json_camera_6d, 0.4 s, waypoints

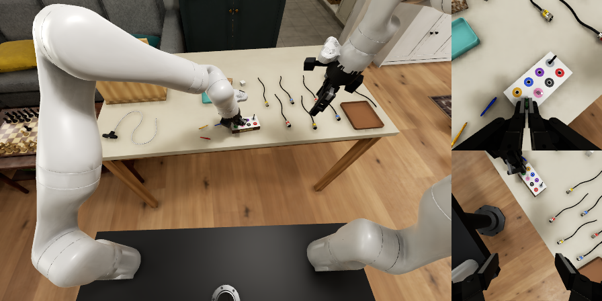R 283 -149 592, -13 46 88, 46 -75 46, 85. L 42 -124 830, 22 18 96, 86 43 -28, 4. Camera 693, 0 -54 -84
{"right": {"position": [0.283, -0.149, 0.592], "rotation": [-0.876, -0.469, 0.113, 0.465, -0.755, 0.463], "gripper": 0.085}, "left": {"position": [0.042, -0.124, 0.830], "rotation": [0.460, -0.886, 0.059, 0.860, 0.428, -0.279], "gripper": 0.004}}

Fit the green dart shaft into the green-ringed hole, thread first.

{"right": {"position": [0.282, -0.149, 0.592], "rotation": [-0.876, -0.469, 0.113, 0.465, -0.755, 0.463], "gripper": 0.085}, "left": {"position": [0.042, -0.118, 0.839], "rotation": [0.461, -0.885, 0.060, 0.859, 0.429, -0.279], "gripper": 0.000}}
